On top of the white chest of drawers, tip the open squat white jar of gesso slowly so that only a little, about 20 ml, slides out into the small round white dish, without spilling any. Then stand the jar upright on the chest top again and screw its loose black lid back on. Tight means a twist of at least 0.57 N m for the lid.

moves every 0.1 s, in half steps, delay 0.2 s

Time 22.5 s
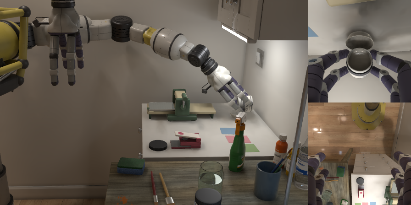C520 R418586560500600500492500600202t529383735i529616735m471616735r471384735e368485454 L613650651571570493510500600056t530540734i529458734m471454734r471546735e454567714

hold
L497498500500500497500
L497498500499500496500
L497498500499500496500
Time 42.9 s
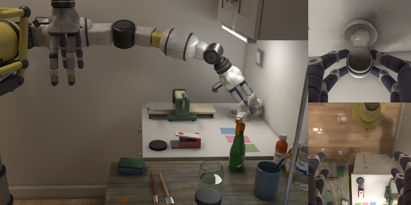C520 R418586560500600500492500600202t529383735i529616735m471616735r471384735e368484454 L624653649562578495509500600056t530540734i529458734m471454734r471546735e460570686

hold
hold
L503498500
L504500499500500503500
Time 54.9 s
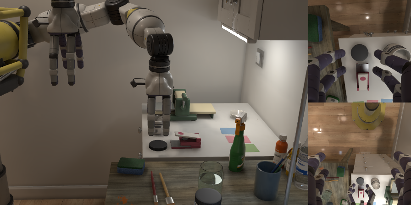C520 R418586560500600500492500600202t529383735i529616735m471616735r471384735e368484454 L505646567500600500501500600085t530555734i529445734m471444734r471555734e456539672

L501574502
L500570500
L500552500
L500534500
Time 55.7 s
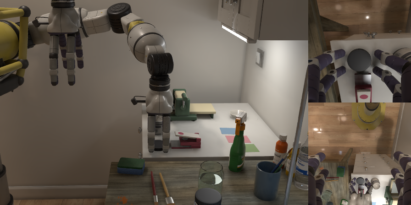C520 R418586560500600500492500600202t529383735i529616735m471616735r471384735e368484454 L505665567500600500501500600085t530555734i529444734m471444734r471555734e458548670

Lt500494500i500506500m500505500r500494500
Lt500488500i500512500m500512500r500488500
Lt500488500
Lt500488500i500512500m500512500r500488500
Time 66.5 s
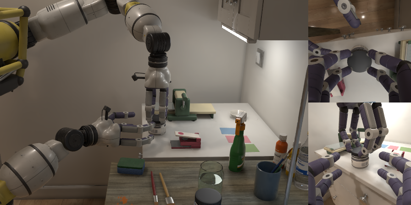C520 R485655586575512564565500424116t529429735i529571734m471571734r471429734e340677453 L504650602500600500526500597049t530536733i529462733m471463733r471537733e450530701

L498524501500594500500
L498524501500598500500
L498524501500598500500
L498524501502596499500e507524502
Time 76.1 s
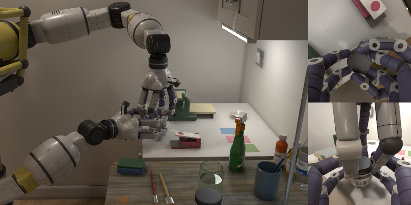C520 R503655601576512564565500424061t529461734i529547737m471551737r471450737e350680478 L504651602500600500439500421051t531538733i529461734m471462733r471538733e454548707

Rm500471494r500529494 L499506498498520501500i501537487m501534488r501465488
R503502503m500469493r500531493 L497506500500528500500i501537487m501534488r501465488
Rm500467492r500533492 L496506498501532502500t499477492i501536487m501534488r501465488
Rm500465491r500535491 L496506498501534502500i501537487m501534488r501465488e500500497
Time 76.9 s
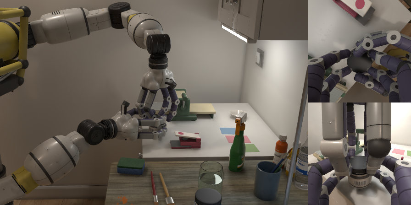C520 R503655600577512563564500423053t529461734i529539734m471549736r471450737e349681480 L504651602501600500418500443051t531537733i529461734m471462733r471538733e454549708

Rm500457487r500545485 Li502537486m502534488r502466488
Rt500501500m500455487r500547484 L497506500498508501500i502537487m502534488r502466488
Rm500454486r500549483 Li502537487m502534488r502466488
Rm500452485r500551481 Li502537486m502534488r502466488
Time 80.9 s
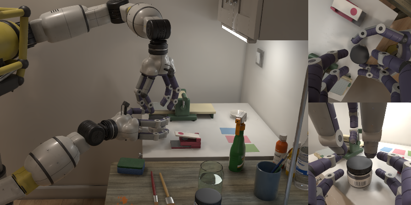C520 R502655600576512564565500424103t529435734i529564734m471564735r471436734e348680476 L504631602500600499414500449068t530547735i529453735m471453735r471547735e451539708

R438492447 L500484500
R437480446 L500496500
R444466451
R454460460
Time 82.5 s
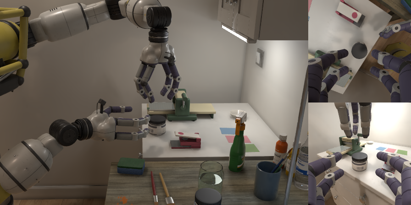C520 R481646582576512564565500424103t529435734i529564734m471564735r471435734e333683460 L504623602500600499414500448068t530547735i529453735m471453735r471547735e451537708

hold
hold
hold
hold
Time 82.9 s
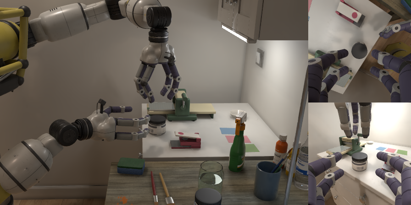C520 R481646582576512564565500424103t529435734i529564734m471564735r471435734e333683460 L504623602500600499414500448068t530547735i529453735m471453735r471547735e451537708

hold
hold
hold
hold
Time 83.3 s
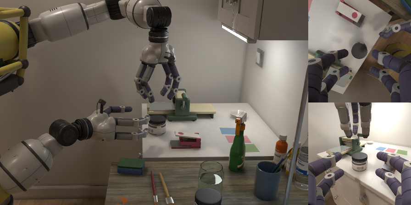C520 R481646582576512564565500424103t529435734i529564734m471564735r471435734e333683460 L504623602500600499414500448068t530547735i529453735m471453735r471547735e451537708

done
